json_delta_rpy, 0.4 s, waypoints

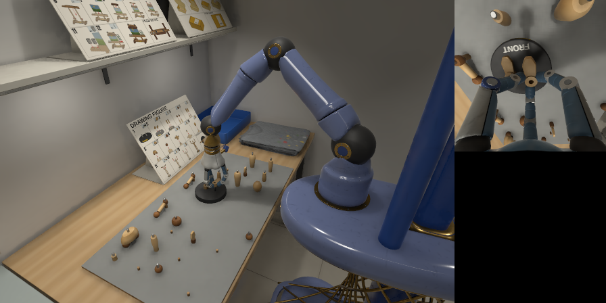R 518 -39 868, 1 0 -100, -77 64 -1, 16, tips 0 -17 146, 16 9 146, -12 7 145. Base. Camera 111 728 1514, 36 -79 -50, -92 -40 -3

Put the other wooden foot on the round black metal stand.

{"arm": {"position": {"x": 0.1, "y": 0.4, "z": -9.1}, "rotation": {"roll": 0.0, "pitch": -0.1, "yaw": 0.0}, "grip": 0.01, "thumb": {"thumb_x": 1.0, "thumb_y": 6.4, "thumb_z": -3.0}, "index": {"index_x": -7.6, "index_y": -8.2, "index_z": -4.8}, "middle": {"middle_x": 1.5, "middle_y": 0.4, "middle_z": -0.7}}}
